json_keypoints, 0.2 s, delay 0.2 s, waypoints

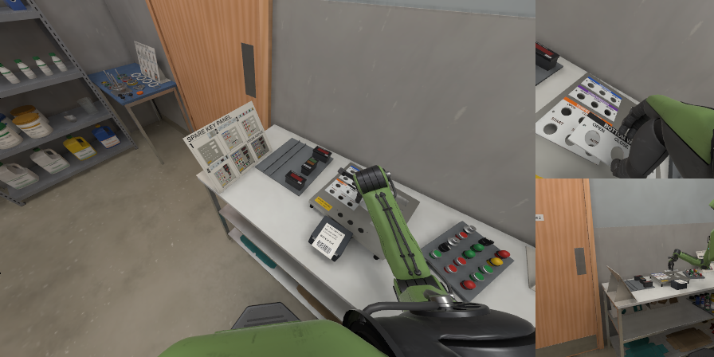R 473 -406 160, 0 -5 -100, 52 -85 4, 38, tips 15 21 124, 24 73 125, 6 75 125, -10 43 56. Base. Camera 127 -8 721, 64 -7 -76, -10 -99 0
{"arm": {"points": [472.8, -400.4, 279.6, 457.3, -381.5, 158.5, 487.8, -430.9, 160.9], "thumb": [15.2, 21.1, 123.8], "index": [24.0, 73.1, 125.0], "middle": [6.4, 75.3, 125.4], "ring": [-10.1, 43.0, 55.7]}, "base": [0.0, 0.0, 0.000]}

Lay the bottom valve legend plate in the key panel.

{"arm": {"points": [433.3, -379.9, 219.9, 420.6, -365.5, 99.5, 444.9, -401.6, 100.5], "thumb": [16.0, 26.5, 122.9], "index": [23.8, 71.3, 124.8], "middle": [6.3, 71.5, 124.6], "ring": [-10.0, 43.0, 55.6]}, "base": [0.0, 0.0, -0.001]}
